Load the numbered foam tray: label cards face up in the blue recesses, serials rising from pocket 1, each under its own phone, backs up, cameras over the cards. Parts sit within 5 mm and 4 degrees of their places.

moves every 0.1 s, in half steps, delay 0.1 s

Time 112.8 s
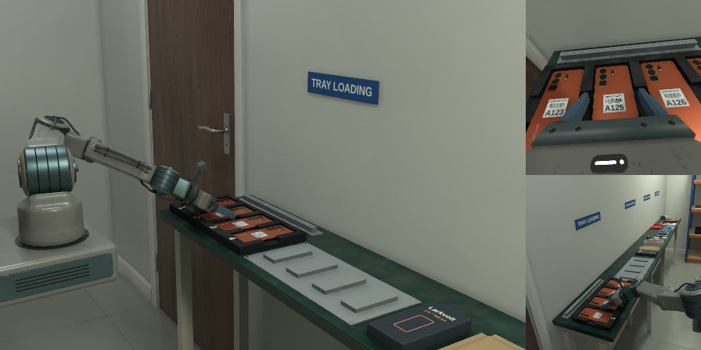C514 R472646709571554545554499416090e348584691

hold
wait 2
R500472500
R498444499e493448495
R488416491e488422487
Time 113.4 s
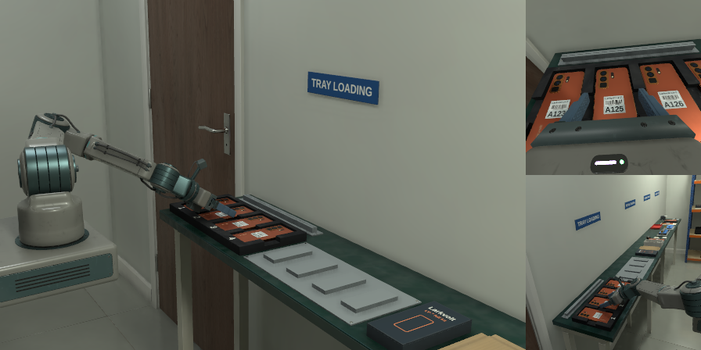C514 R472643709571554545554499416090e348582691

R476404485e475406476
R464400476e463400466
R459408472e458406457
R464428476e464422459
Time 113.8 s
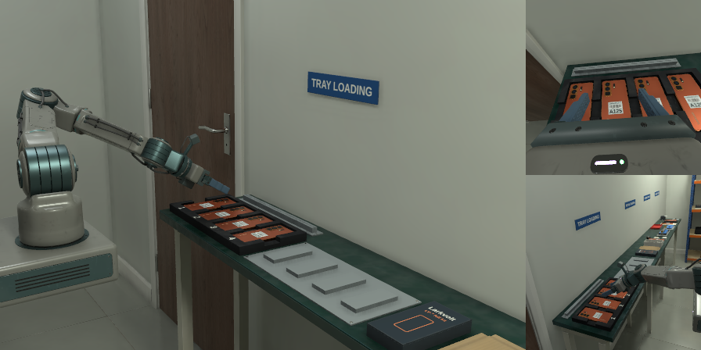C514 R466623705571554545554499416090e343564686

R474450482e474444467
R486472491e486470480
Re492492493
hold
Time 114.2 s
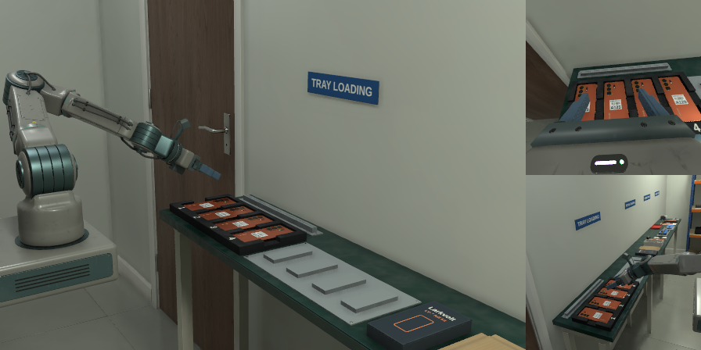C514 R461614702571554545554499416090e337551679

hold
hold
hold
hold
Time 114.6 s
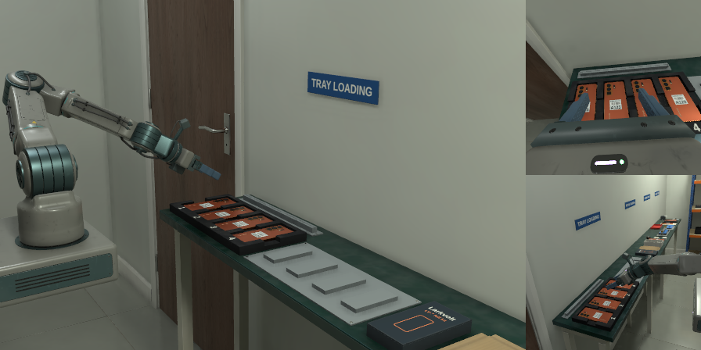C514 R461614702571554545554499416090e337552679

hold
hold
hold
hold
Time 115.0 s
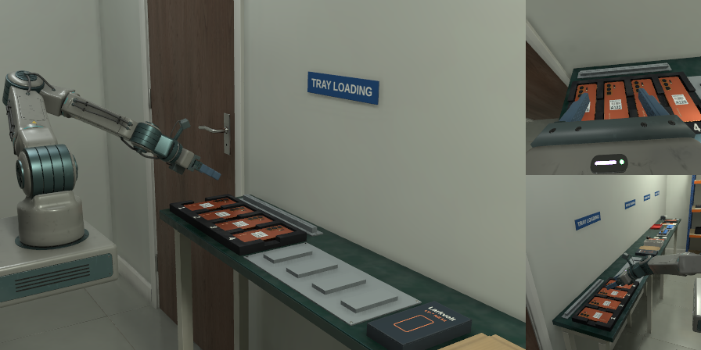C514 R461614702571554545554499416090e337552679

done
